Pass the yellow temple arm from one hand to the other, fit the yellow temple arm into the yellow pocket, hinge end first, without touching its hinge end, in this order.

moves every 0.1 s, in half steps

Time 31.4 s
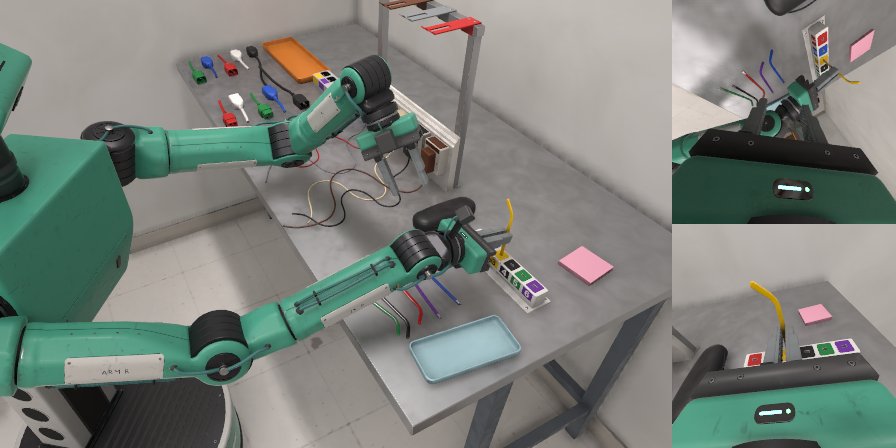C542 R578671435587520545545500411006e445679376 L531648442538583460589455490049e465667514

hold
hold
hold
R498504498
R498514498
R496522499
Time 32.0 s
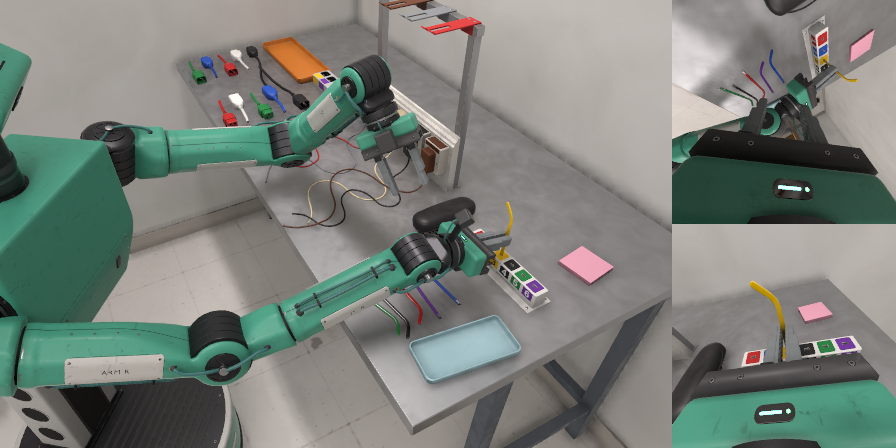C542 R578673435587520545545500411006e445679376 L531648442538583460589455490049e465667514

R495526497e501502492
R495522497
R497516496
R498512498
R496506499
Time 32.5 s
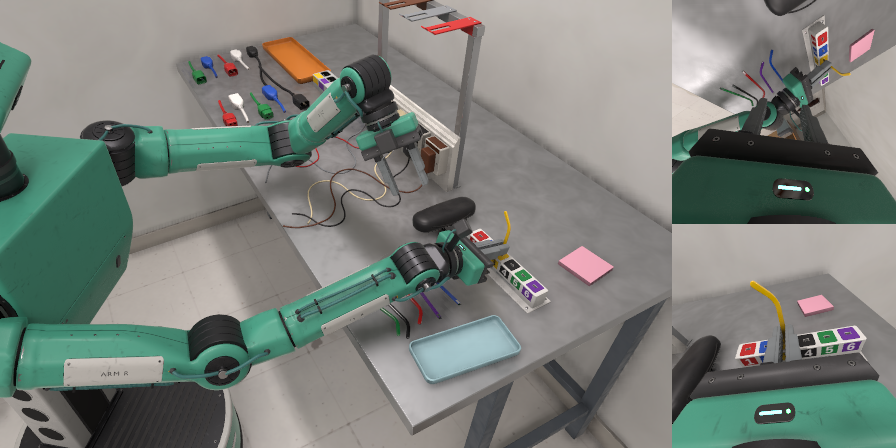C542 R578678435587520545546500411006e444681375 L531648442538583460589455491049e465667514

L498498498
R496502499500500500500
hold
hold
R498502498500500500526
hold
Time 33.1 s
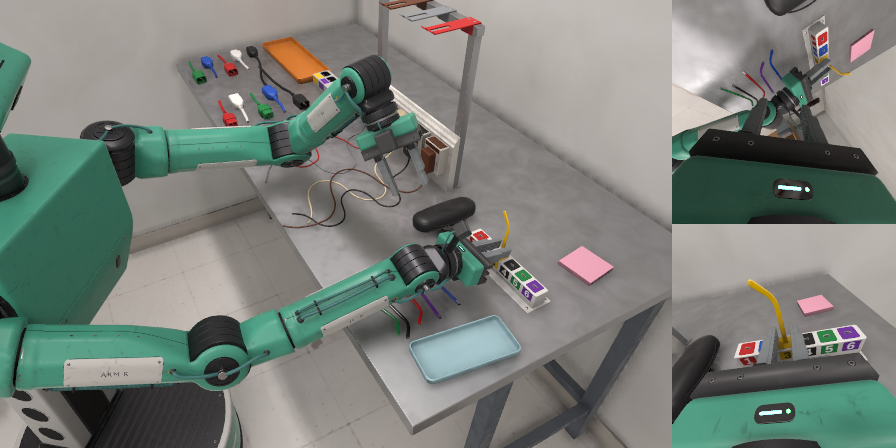C542 R578679435587519545545500411029e444681375 L531648442538583460589455490049e465667514

hold
hold
R491494497
R489494496
R480490489500498500500
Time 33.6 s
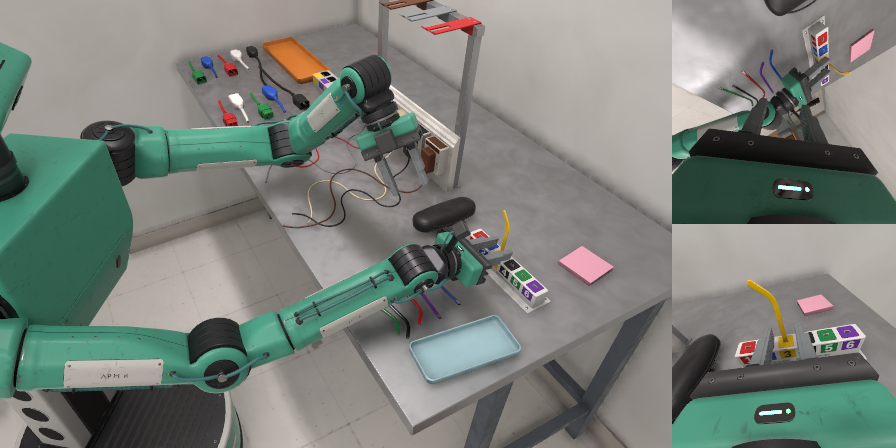C542 R577678435587520545546500411032e444682375 L531648442538583460589455491049e465667514

R467484484500496500500
R453478476500494500500
R440474474500492500500e483556460
R436472471500492500500e480554457
R436472471500492500500e480546459
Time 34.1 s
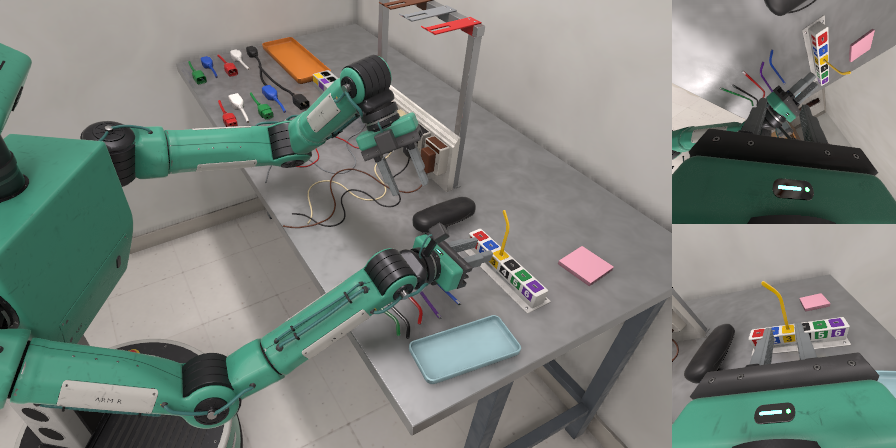C542 R563673428585520549550500414032e439696367 L531648442538583460589455490049e465667514

R447476475500492500500
R460484483
R476490490
hold
hold
